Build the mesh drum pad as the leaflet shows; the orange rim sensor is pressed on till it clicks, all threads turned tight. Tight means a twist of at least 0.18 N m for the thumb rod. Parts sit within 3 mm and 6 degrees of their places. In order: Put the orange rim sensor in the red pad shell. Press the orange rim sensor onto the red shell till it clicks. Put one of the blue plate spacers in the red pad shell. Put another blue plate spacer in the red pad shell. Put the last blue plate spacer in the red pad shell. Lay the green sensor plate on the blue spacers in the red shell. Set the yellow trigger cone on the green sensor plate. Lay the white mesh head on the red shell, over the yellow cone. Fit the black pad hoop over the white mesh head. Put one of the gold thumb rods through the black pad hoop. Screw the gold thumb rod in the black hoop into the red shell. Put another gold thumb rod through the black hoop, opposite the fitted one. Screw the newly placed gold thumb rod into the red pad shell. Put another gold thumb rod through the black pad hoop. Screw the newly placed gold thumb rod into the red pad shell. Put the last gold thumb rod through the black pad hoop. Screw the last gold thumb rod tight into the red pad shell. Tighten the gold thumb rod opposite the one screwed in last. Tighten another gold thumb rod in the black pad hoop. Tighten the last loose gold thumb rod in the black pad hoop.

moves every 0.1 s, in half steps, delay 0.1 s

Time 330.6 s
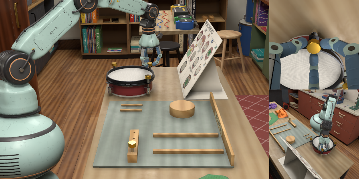C522 R517642690501600501544501410027t500477646i517511645m481510646e450559637

R499500502500402497500
R499500502498408499500
R500500500498444499500i499497499
R500500500500478500500
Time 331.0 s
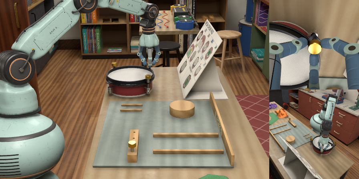C522 R517642690501600501591500458027t500478646i518511645m481510646e450559637

hold
Ri498496499
Rt500505500i502500501m503499501
R498500499500504500500i503501501
R498500499500512500500
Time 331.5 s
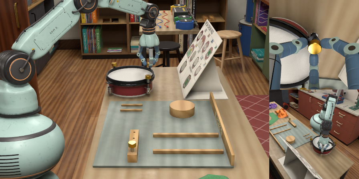C522 R517642690501600501592500461027t500478646i518511645m481510646e450559637

R500500500502544501500t500501499i497498499m502499499
R500502500502576501500t500504497i492495497m505497496
R500502500500590503500
R500500500500592503500t500505498i492496497m505497497
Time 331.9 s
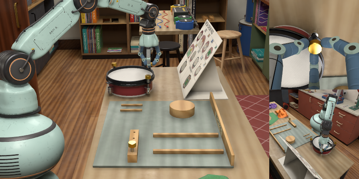C522 R516642690501600502576501435023t500481646i519510646m485509646e450559637

R501500498500594503500t500506497i491496496m506496497
R501498498502594501500t500508497i490496496m507496497
R501498498502594501500t500509496i488495495m509495496
R501498498500594503500t500511495i488495494m510495495
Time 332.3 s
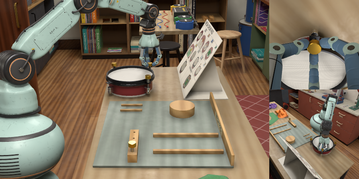C522 R516643690501600502516502401021t500481646i518509645m485508645e450559637

R501500498500594503500
R500498497500588500500i488495495
R500498497500556500500i489495495
hold
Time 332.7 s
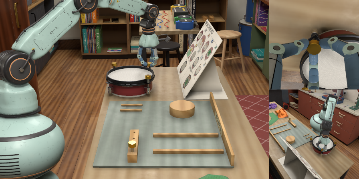C522 R516643690501600502451502413020t500481646i517509645m485507645e450559637

hold
hold
R500500500500500500500
hold
hold
